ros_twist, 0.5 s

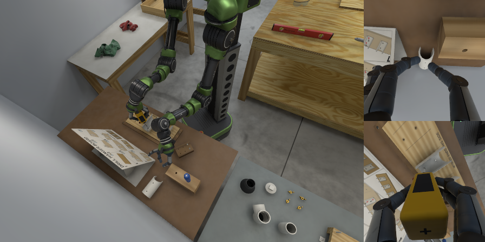R 596 175 1027, -1 1 -100, -100 4 1, 35, tips 0 -26 144, 12 27 146, -12 27 146. L 614 479 965, 53 23 -82, -39 92 0, 52, tips 0 16 146, 12 -16 147, -12 -89 139. Base. Camera 565 839 1907, -16 -49 -86, -87 49 -11

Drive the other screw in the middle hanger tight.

right_twist: {linear: {x: 0.000, y: 0.001, z: -0.003}, angular: {x: 0.00, y: 0.00, z: 0.00}}
right_gripper: {position: 0.020}
right_thumb: {thumb_x: 0.000, thumb_y: 0.000, thumb_z: 0.000}
right_index: {index_x: 0.000, index_y: 0.000, index_z: 0.000}
right_middle: {middle_x: 0.000, middle_y: 0.000, middle_z: 0.000}
left_twist: {linear: {x: 0.000, y: 0.000, z: 0.000}, angular: {x: 0.00, y: 0.00, z: 0.00}}
left_gripper: {position: 0.052}
left_thumb: {thumb_x: 0.000, thumb_y: 0.000, thumb_z: 0.000}
left_index: {index_x: 0.000, index_y: 0.000, index_z: 0.000}
left_middle: {middle_x: 0.000, middle_y: 0.000, middle_z: 0.000}
cmd_vel: {linear: {x: 0.000, y: 0.000}, angular: {z: 0.000}}
